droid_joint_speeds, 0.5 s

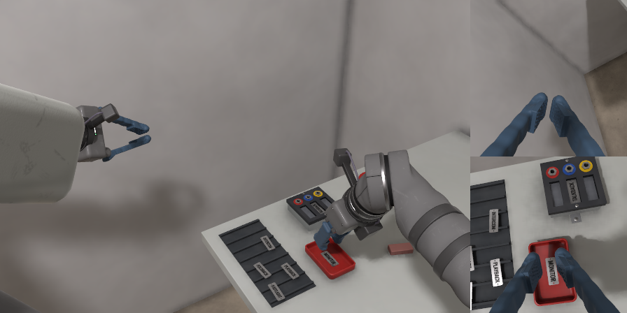R joints 67 29 -70 86 -131 79 -28, 645 -48 56, 26 41 -87, 84 -54 0, 18. L joints 112 75 -129 117 31 -35 -152, 635 371 176, 87 -15 -48, -49 -45 -75, 5. Camera -6 -247 718, 70 43 -58, 49 -87 -5

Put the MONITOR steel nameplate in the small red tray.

[0.22, 0.14, 0.04, 0.20, 0.11, 0.24, 0.00, 0.22, 0.00, 0.00, 0.00, 0.00, 0.00, 0.00, 0.00, 0.94]
